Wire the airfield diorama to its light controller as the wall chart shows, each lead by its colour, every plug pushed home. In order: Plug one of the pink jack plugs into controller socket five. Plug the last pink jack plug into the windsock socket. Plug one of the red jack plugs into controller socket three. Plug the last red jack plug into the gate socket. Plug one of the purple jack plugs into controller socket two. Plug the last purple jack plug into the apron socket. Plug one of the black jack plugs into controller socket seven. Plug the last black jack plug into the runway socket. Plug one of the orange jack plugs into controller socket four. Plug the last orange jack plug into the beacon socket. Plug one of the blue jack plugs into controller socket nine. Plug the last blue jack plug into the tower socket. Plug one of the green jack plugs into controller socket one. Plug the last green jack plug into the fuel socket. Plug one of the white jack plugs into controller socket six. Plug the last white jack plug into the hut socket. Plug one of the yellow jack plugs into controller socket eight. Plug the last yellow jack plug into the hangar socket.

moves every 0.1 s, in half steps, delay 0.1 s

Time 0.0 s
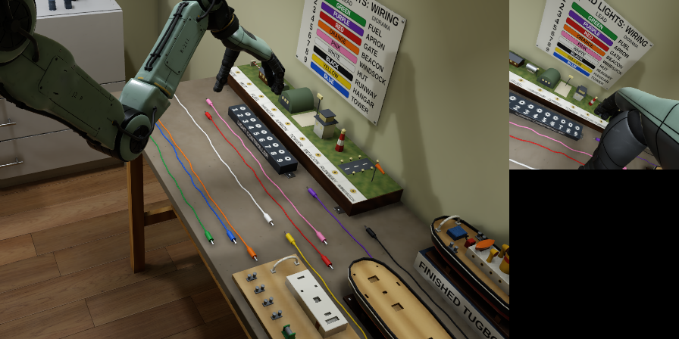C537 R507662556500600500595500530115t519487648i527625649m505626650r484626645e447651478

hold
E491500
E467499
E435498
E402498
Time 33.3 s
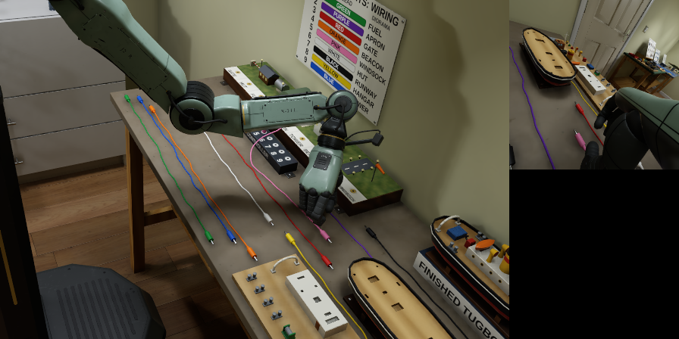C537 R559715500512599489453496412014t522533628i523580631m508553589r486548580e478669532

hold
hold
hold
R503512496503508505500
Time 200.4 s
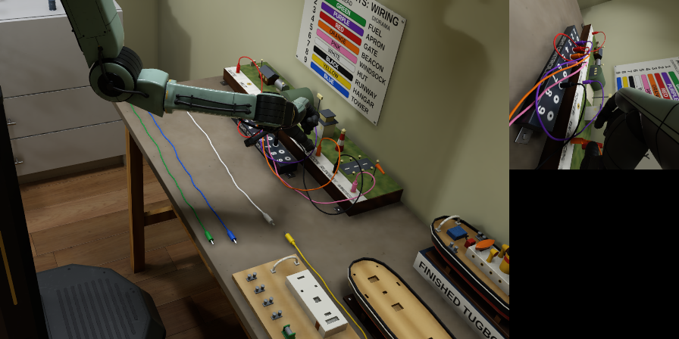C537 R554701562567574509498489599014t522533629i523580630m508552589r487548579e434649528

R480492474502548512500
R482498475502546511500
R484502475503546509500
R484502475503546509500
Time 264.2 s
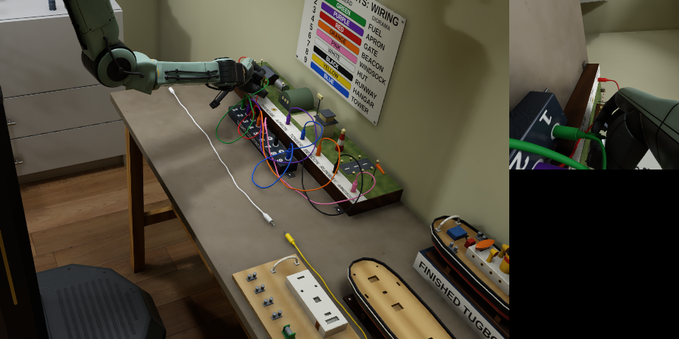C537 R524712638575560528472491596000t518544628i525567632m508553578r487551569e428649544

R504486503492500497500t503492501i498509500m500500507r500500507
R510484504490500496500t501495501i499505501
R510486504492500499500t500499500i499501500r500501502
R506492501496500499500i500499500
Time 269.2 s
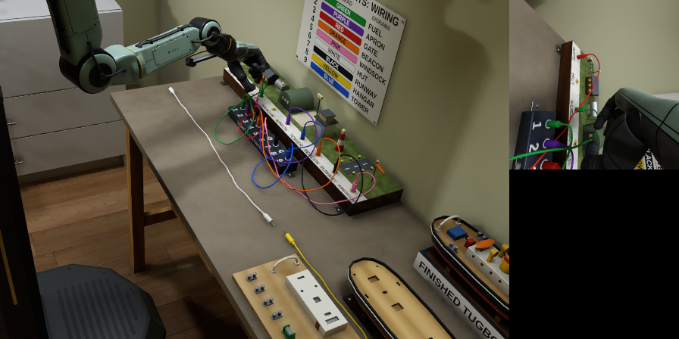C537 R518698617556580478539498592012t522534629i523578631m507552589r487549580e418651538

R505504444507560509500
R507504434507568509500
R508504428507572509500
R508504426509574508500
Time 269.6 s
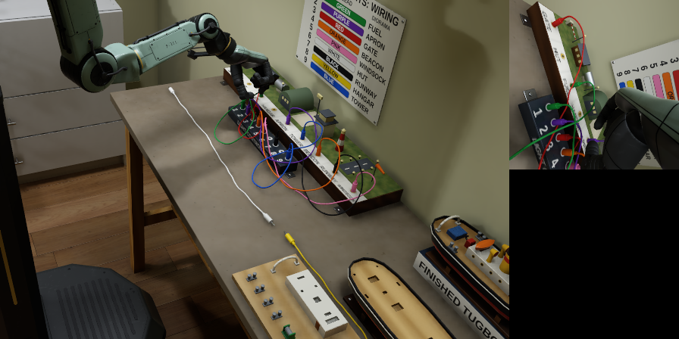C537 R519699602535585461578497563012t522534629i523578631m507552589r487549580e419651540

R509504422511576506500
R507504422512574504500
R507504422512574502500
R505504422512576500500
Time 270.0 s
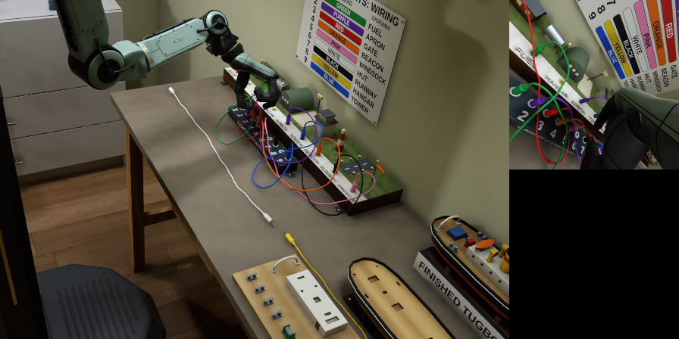C537 R519700587511590457598497518012t522534629i523578631m507552589r487549580e422650542

R507504422510576500500
R507506422511574498500
R505506422511574496500
R505506420511574494500
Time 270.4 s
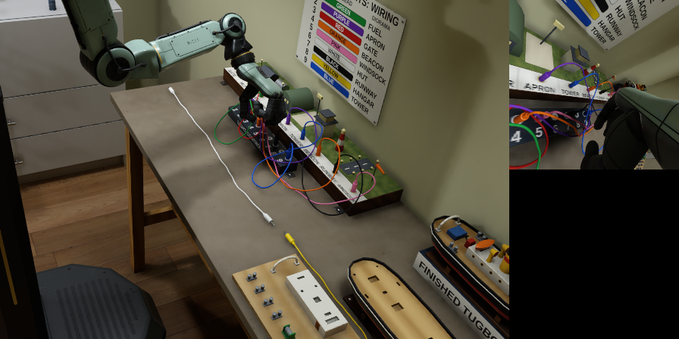C537 R520701568488594469589496454012t522534629i523578631m507552589r487549580e430649544

R505506420509574493500
R505508422508572491500
R505510422506572491500
R505512422504574488500
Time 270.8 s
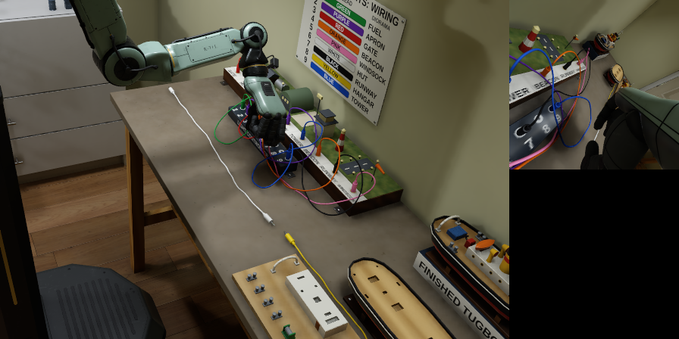C537 R520703553482597484555497417012t522534629i523578631m507552589r487549580e435647544

R507512422502574488500
R507516424500572488500
R505518424500572488500
R507520422498572488500
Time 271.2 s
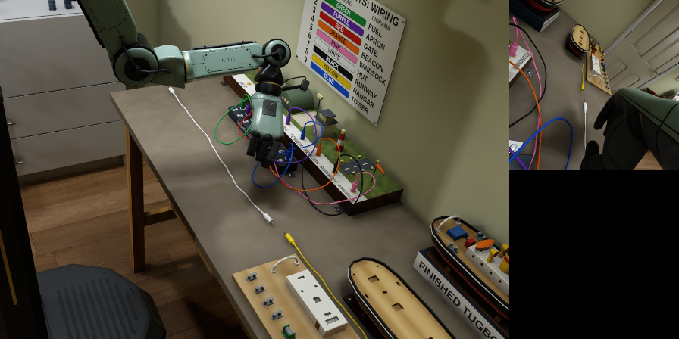C537 R522706536486599496501496400012t522534629i523578631m507552589r487549580e444645541

R506522426496568489500
R505522434495562491500
R505522444495552493500
R505520456495540493500
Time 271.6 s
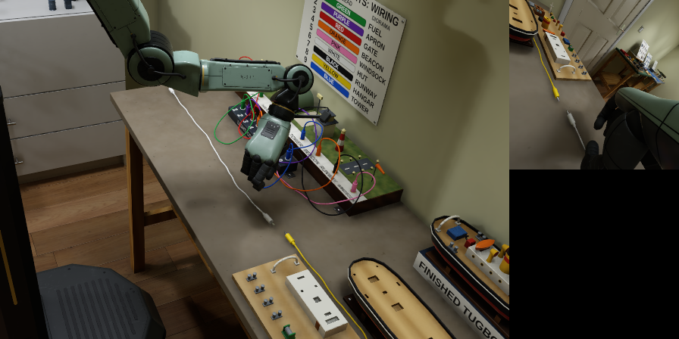C537 R523711520494600500451497413012t522534629i523578631m507552589r487549580e454641536

R504516466495530495500
R502510478496520497500
R502506488498512498500
hold
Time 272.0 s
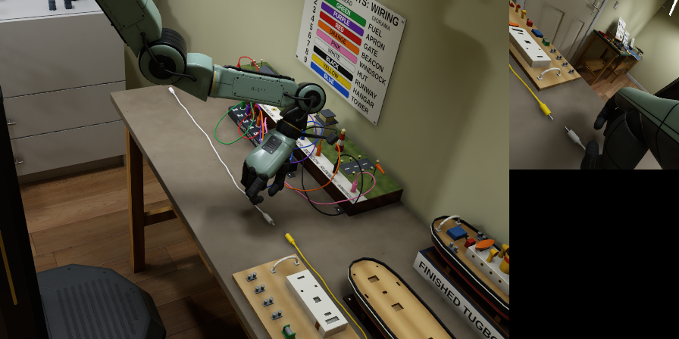C537 R524714512497600498430496428012t522534629i523578631m507552589r487549580e461638533

R500500498
hold
hold
R503512494500504500500
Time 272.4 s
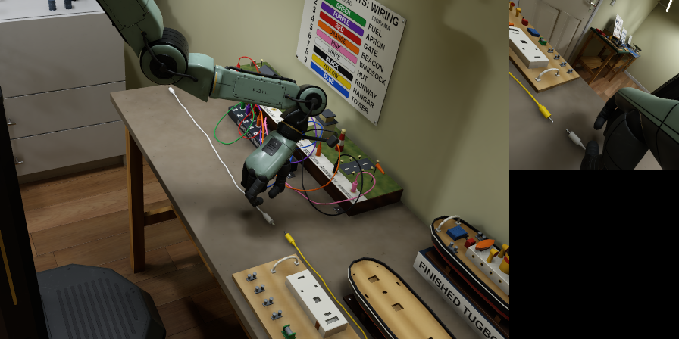C537 R524715511498600497429497430012t522534629i523578631m507552589r487549580e461637532

R506526491500508500500t500502499i500497499m500500499r500500499
R508536487500510500500t500501500i500499500m500500501r500499500
R508542489500510500500t500501499i500498499m500501500r500499500
R505538493500506500500t500501500i500501500m500501501r500500501
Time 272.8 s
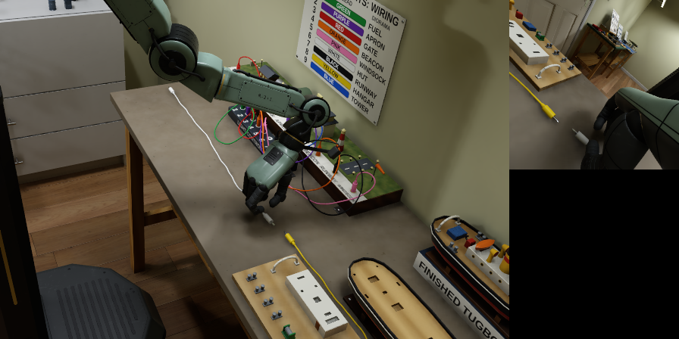C537 R526723509497600497424496435010t522535629i523577630m507552589r487548580e469632531

R501530496500502500500t500501500
R500520498t500500501
R500510500
R500504500i500499500
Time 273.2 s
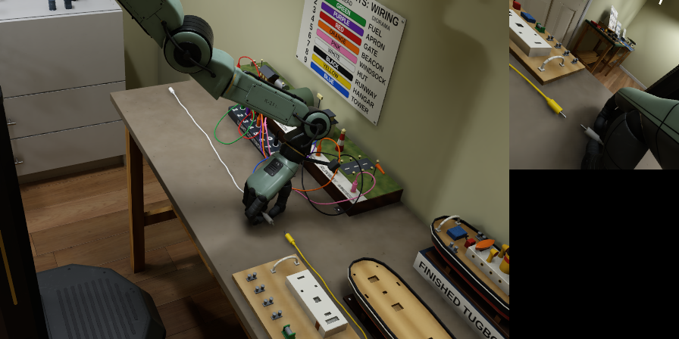C537 R526727508497600497423496436010t522536629i523578630m508553589r487548580e474628531

Rt500499500
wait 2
Rt500502500i500497500
Rt500504501i500495501
hold
Ri500495500
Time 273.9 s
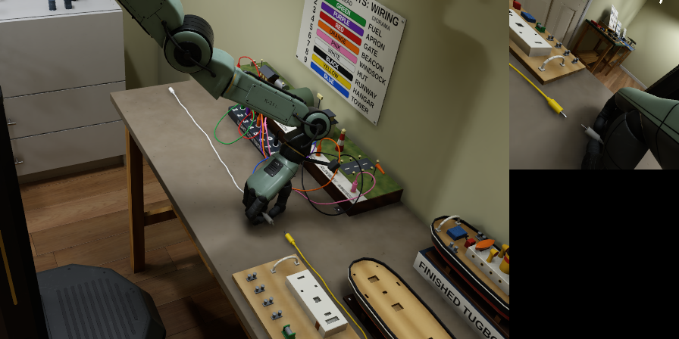C537 R526727508498600497423496436007t522537628i524575630m508553589r487548580e474628531

Ri500495500
Rt500501500i500495500
R498504502t500502500i500495500
Rt500503500i500495500
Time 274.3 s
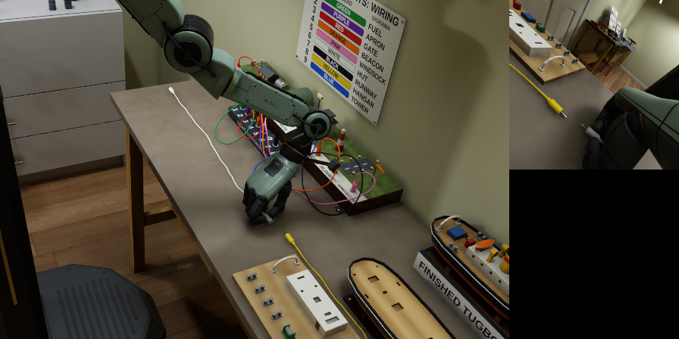C537 R526727508498600497423496436001t522540629i524569631m508553589r487548580e474628531

Rt501502499i501497499r500500499
Rt502509495i502492495m500500497r500500497
Rt502515491i503486491m500500496r500500496
Rt502516492i503485491
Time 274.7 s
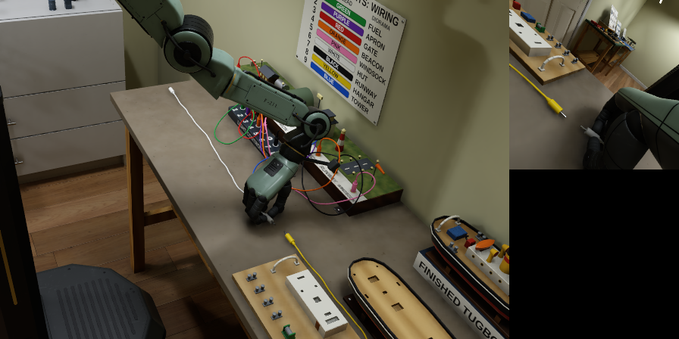C537 R526727508498600497423496436000t522541628i525567630m508553589r487548579e474628531

R500498500t502516493i502485492m500500496r500500496
R500494500m500500496
R500486500i503485491r500500497
R500478500496496497500m501500496r500501497
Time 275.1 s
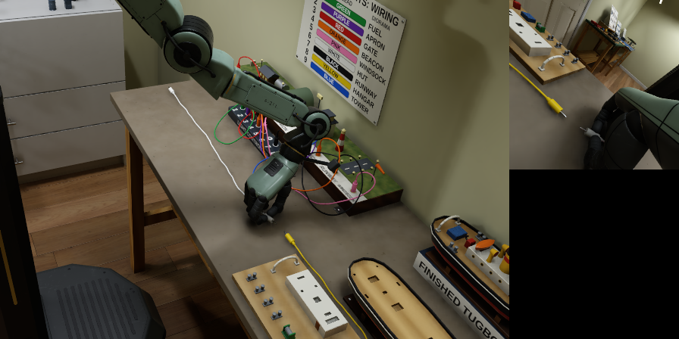C537 R526727508497600497423496436000t521544627i527566630m508553583r487548574e473629531

R502466502494492497500
R503450505496486497500m500500496r500501497
R507438509500478500500
R509430518502468502500m500501497r500501497
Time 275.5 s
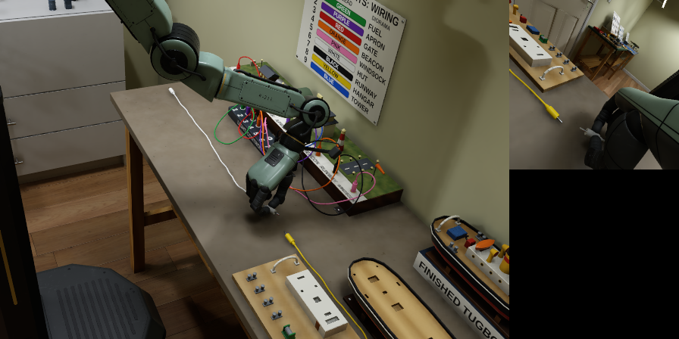C537 R527717509500600495429496430000t521544627i525566630m508553578r487550571e463636532

R516422525503456505500
R517422533505442509500
R515428543504432513500t504515493r500501499
R510440550503430519500
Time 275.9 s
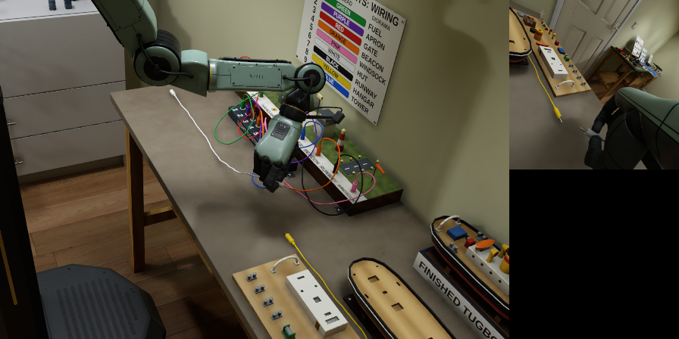C537 R530701515496600498460496408000t521544627i525566630m508554576r487550568e454641536

R507450556500432524500
R504462560497434528500
R500472561497436532500
R496478562492438535500
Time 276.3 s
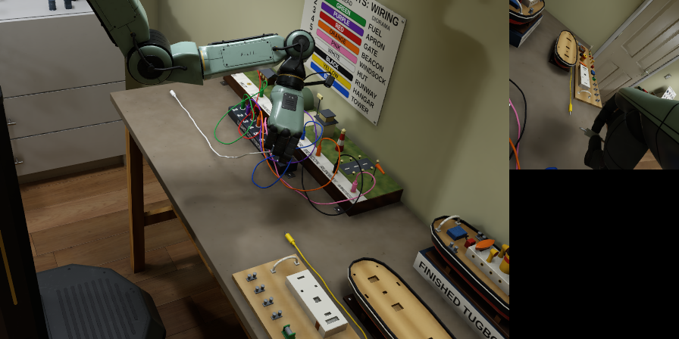C537 R530690527479597491512494401000t521544627i525566630m508554576r487551568e451642541

R495482564488438533500
R497488566485438530500
R497494566481438527500
R499496565478438523500
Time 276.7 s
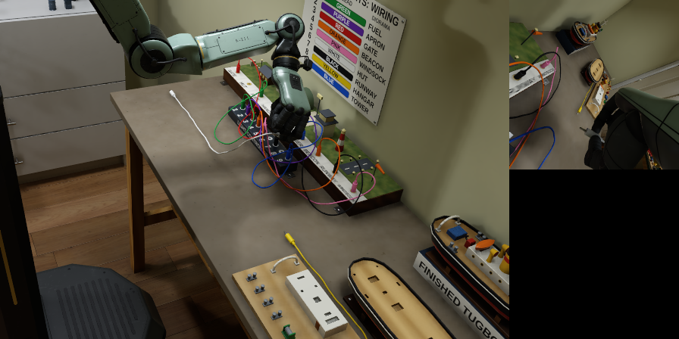C537 R529686541465588467558493419000t521544627i525566630m508554576r487551568e449642548

R499498565476436520500
R499502567475436516500
R497506566474436512500
R497508566474434508500
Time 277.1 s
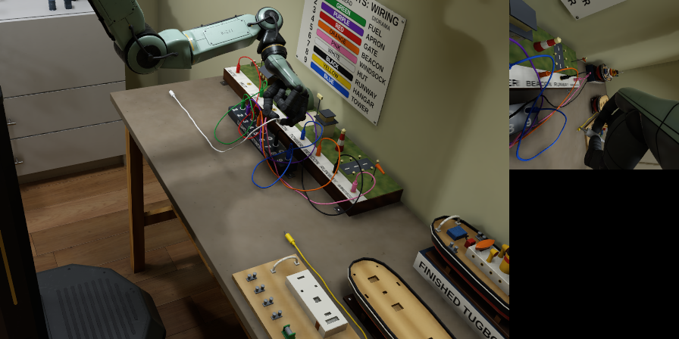C537 R530685553474575440588492453000t521544627i525566630m508554576r487551568e444643552

R497510566473434506500
R497514566471434501500
R497518564474436498500
R497522556479442494500
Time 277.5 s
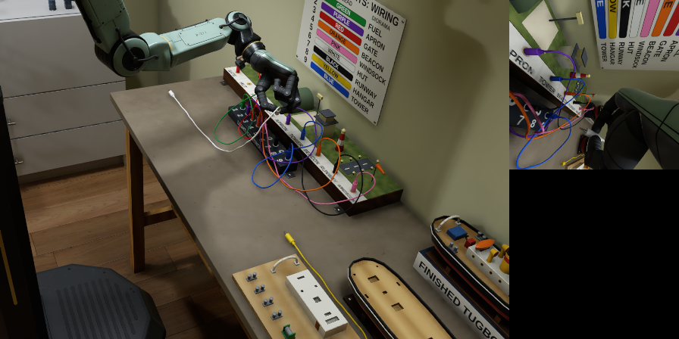C537 R531687567507558419600492503000t521544627i525566630m508554576r487551568e433647551

R496526548483450493500
R498532536487462494500
R500532524491474494500
R502526514497486495500
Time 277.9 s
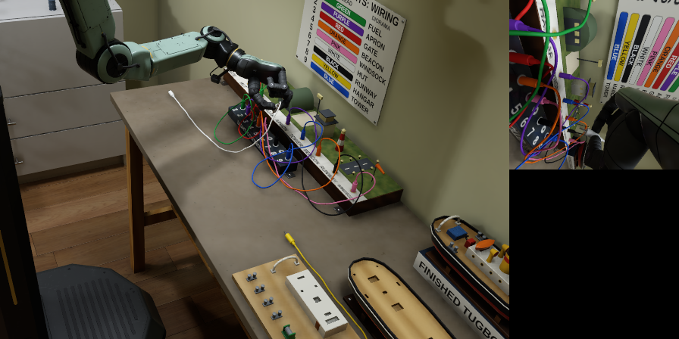C537 R531691578540545420591492541000t521544627i525566630m508554576r487551568e425649547

R501520506498494498500t505515493i503484489
hold
hold
R500502498502500500500
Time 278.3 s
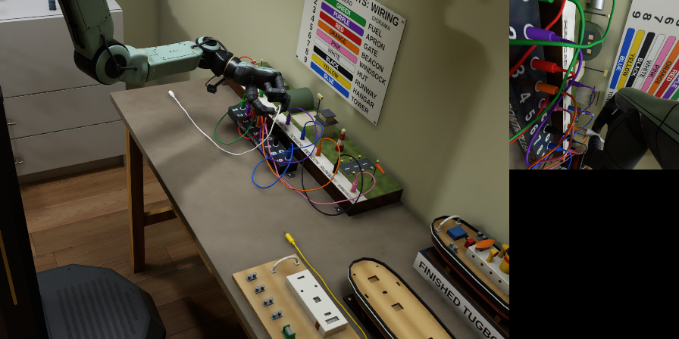C537 R532695580547541422588491548000t522543627i525566630m508554576r487551568e424649546

hold
hold
hold
R500510500
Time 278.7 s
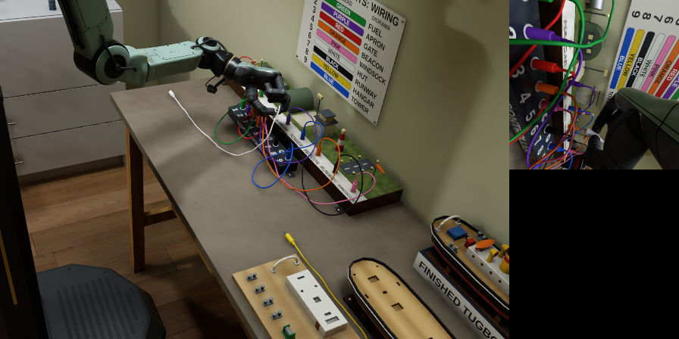C537 R532696580547542422588491547000t522543627i525566630m508554576r487551568e424649546

R500522498
R500534498
R500542500
R500540500
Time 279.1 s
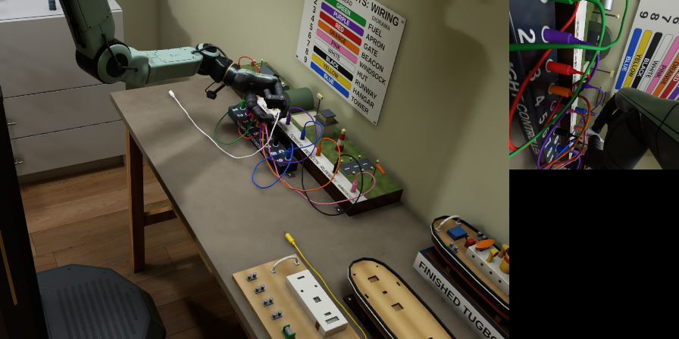C537 R532703580546542422588491547000t522543627i525566630m508554576r487551568e425649548

R500534500t502517492i503483490
R500524500502500500500
R500514500
R500506500
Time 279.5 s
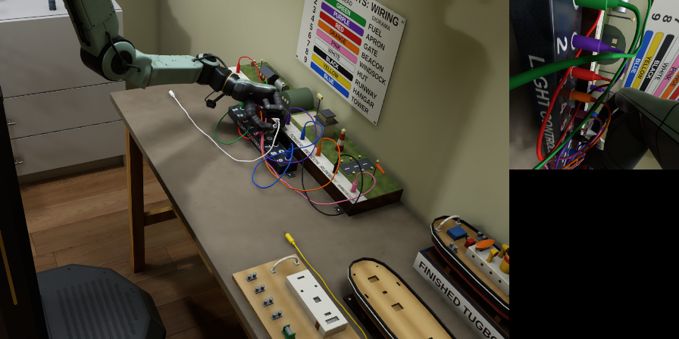C537 R532708580546542422588491547000t521544628i526566631m508554576r487551568e427648549

hold
hold
hold
R500504500
R500510500502498502500
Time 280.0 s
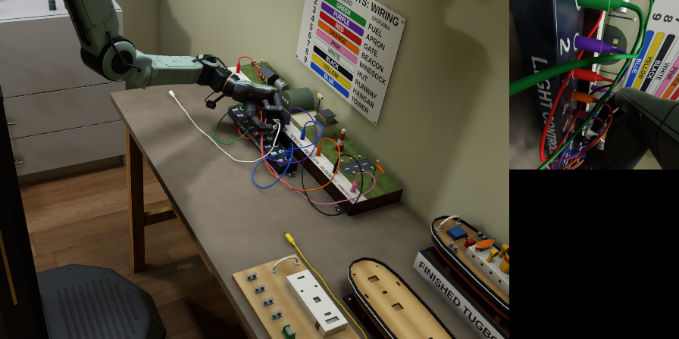C537 R532709580546542422588491547000t521544628i526566631m508554576r487551568e427648550

R500510500503498505500
R500510498
R500510500
R500510500
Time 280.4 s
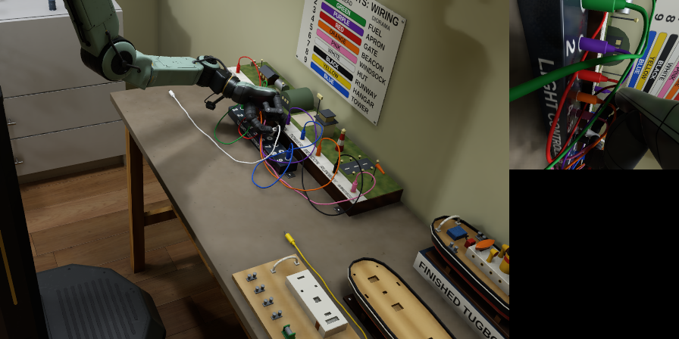C537 R532711580546544423588492548000t521544628i526566631m508554576r487551568e427648550

R500508502
hold
R496504501
R494506501
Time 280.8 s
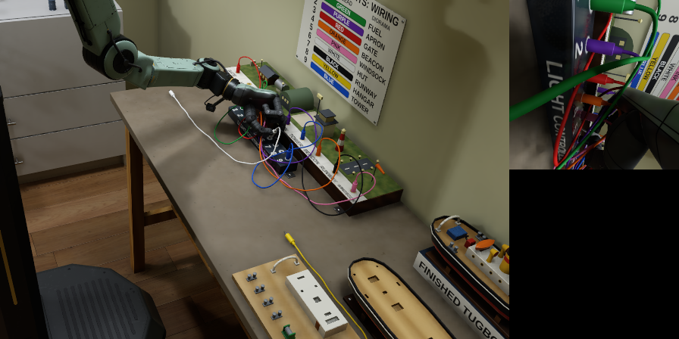C537 R532712580546544423587492548000t521544628i526566631m508554576r487551568e428648550

R492506501
R491506503502500502500
R493508507504500503500
R494508509503500505500
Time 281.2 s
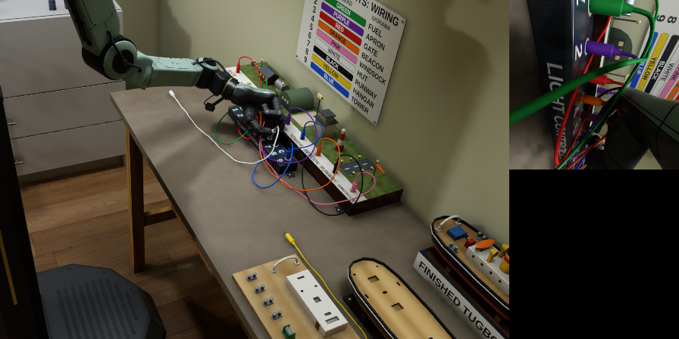C537 R531712581546546424588491547000t520544628i526567631m508554576r487551568e427648550

R494508511503498505500t505517491i503482489
R492508511505498505500
R488508510507500505500
R490508509
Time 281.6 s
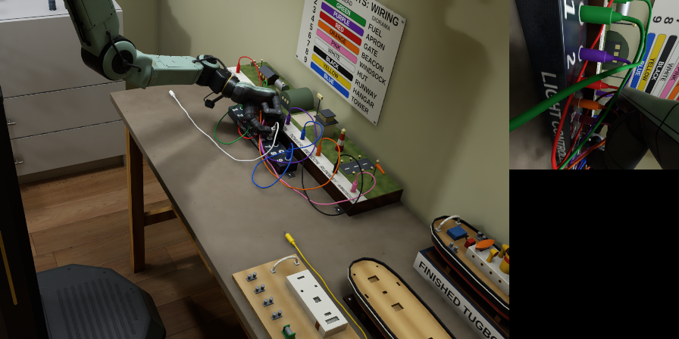C537 R531713582545549426588492548000t519544628i525567631m508554576r487551568e427648550

R493508505502500502500
hold
hold
hold
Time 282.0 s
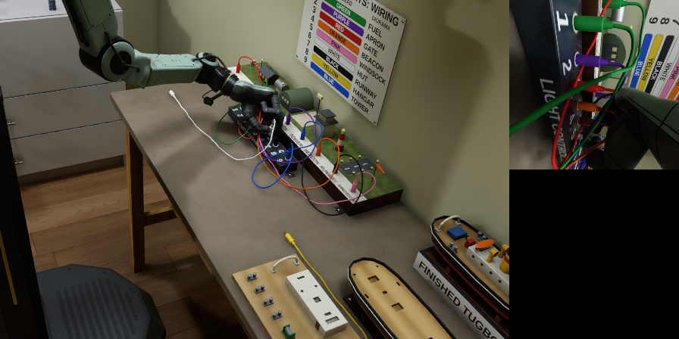C537 R530713583545551427588492547000t519544628i524567631m508554576r487551568e426648549

R498508502
hold
hold
hold
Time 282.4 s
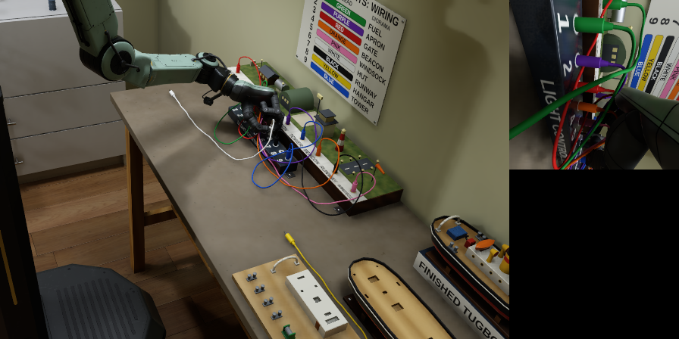C537 R530713583545551427588492547000t519544628i524567632m508554576r487551568e426648549

R498506500
hold
R500504498
R503504496
hold
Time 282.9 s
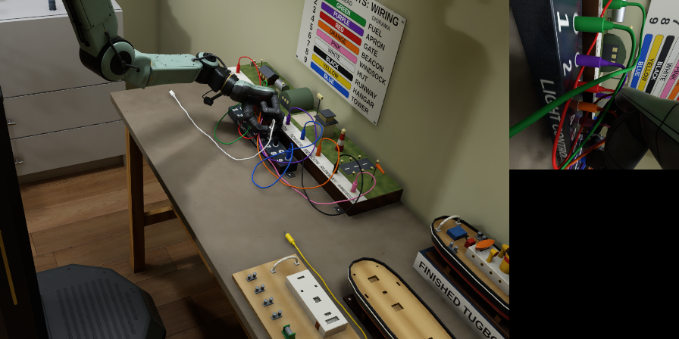C537 R530713583544552427588492547000t520544628i524567632m508554576r487551568e426648549

R500504498502500500500
R498506498
R498506500502498502500
R498508502
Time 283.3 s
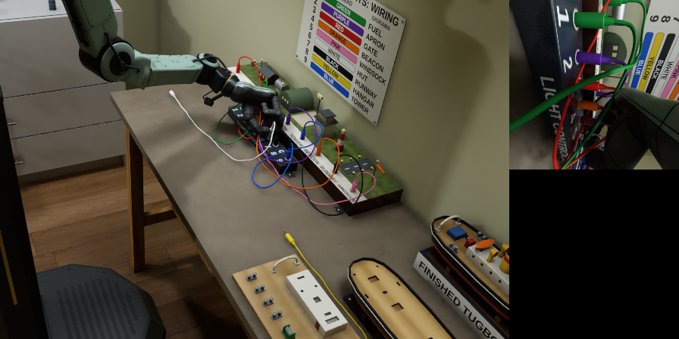C537 R530713583544552427588491547000t520544628i524567631m508554576r487551568e426649549

hold
hold
hold
R497508504504500503500
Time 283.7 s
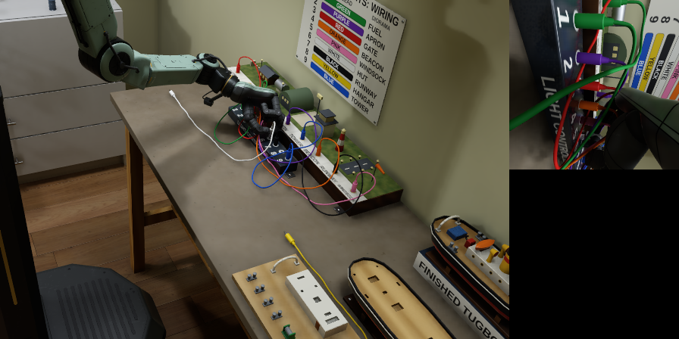C537 R530713583545553428587492548000t520544628i524567631m508554576r487551568e426649548

R495510505508500503500
R495510505507500505500
R493512503509500506500
R494514499507498505500
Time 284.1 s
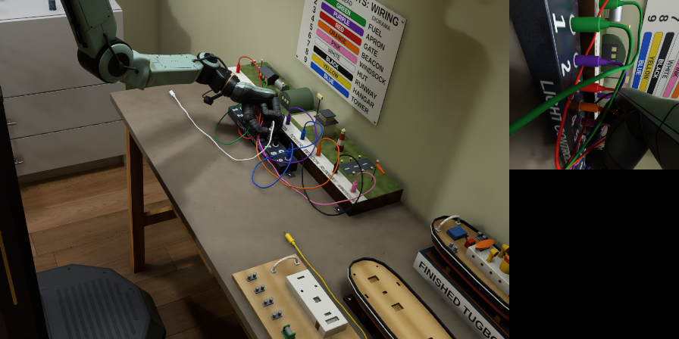C537 R530714583543558431588492547000t520544628i524567632m508554576r487551568e425649547

R494514497
R497514493t505518490i504480487
R499516492
R501516496
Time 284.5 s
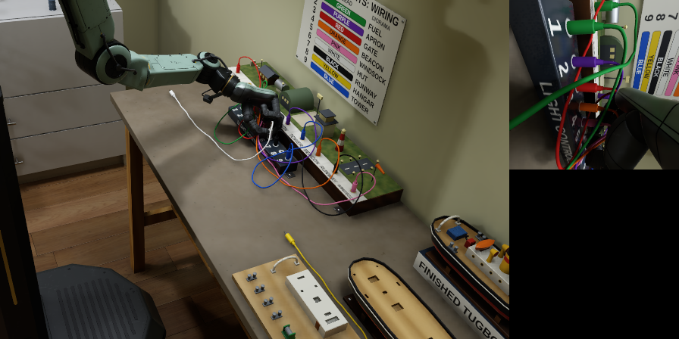C537 R530715583543560433587491548000t520544628i525567632m508554576r487551568e425649546

R500518498
R498518500
R496516501
R496514501
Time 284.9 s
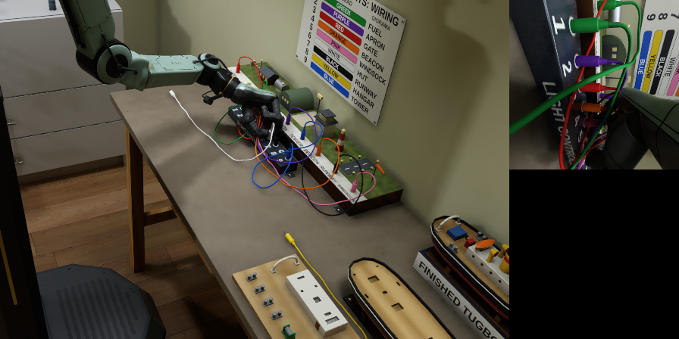C537 R530716583543560433587492548000t520544628i525567632m508554576r487551568e425649547

hold
hold
R496508499t505517491i503481488
R496504501t504510495i502489492m500499504r500499503
